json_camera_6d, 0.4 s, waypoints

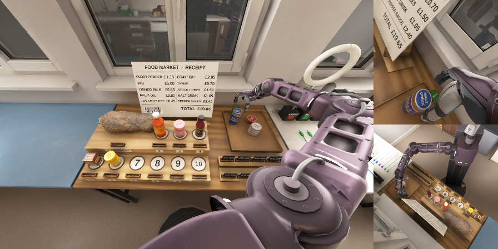R 302 -108 699, 0 64 77, -41 -70 58, 69, tips 13 -2 105, 20 80 105, 6 80 105, -8 33 55, -18 32 50. Base. Head -28 51. Camera 638, 0 -63 -77
{"arm": {"position": [0.302, -0.108, 0.699], "rotation": [-0.914, 0.311, -0.262, -0.406, -0.702, 0.585], "gripper": 0.069, "thumb": [0.013, -0.002, 0.105], "index": [0.020, 0.080, 0.105], "middle": [0.006, 0.080, 0.105], "ring": [-0.008, 0.033, 0.055], "little": [-0.018, 0.032, 0.050]}, "base": [0.000, 0.000, 0.000], "head": [-0.486, 0.882]}

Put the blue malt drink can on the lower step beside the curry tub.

{"arm": {"position": [0.304, -0.097, 0.715], "rotation": [-0.914, 0.314, -0.257, -0.406, -0.703, 0.584], "gripper": 0.069, "thumb": [0.013, -0.002, 0.105], "index": [0.020, 0.080, 0.105], "middle": [0.006, 0.080, 0.105], "ring": [-0.008, 0.033, 0.055], "little": [-0.018, 0.032, 0.049]}, "base": [0.000, 0.000, 0.000], "head": [-0.485, 0.882]}
